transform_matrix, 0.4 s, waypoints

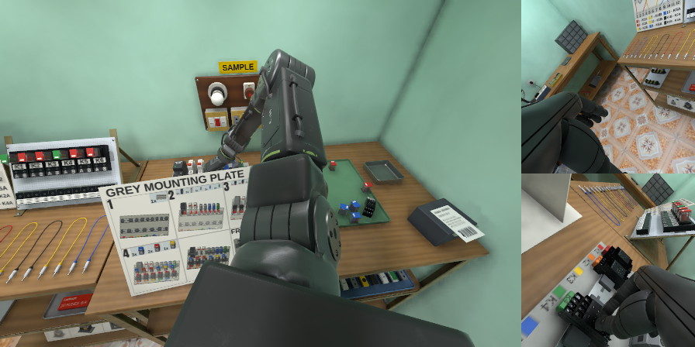R 374 -551 856, 0 0 -100, 93 38 0, 0, tips 11 33 105, 14 41 105, 6 36 56, -8 35 50, -18 34 45. L 505 260 1161, 0 0 -100, -100 0 0, 81, tips 13 10 103, 18 -89 104, 3 -90 105, -11 -90 102, -24 -88 86. Base. Head -75 43. Camera 71 -77 1403, 19 -71 -68, -97 -26 0
right matrix: -0.379 0.925 0.001 0.374 0.925 0.379 -0.004 -0.551 -0.004 0.000 -1.000 0.856; gripper: 0.000; thumb: 0.011 0.033 0.105; index: 0.014 0.041 0.105; middle: 0.006 0.036 0.056; ring: -0.008 0.035 0.050; little: -0.018 0.034 0.045
left matrix: 0.000 -1.000 -0.001 0.505 -1.000 0.000 -0.002 0.260 0.002 0.001 -1.000 1.161; gripper: 0.081; thumb: 0.013 0.010 0.103; index: 0.018 -0.089 0.104; middle: 0.003 -0.090 0.105; ring: -0.011 -0.090 0.102; little: -0.024 -0.088 0.086
base: 0.000 0.000 0.000
head: -1.309 0.751

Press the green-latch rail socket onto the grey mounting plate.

right matrix: -0.379 0.926 0.001 0.374 0.926 0.379 0.001 -0.553 0.001 0.001 -1.000 0.855; thumb: 0.013 0.045 0.101; index: 0.015 0.033 0.102; middle: 0.006 0.037 0.055; ring: -0.008 0.035 0.049; little: -0.018 0.034 0.044
left matrix: 0.000 -1.000 -0.001 0.507 -1.000 0.000 0.001 0.257 -0.001 0.001 -1.000 1.161
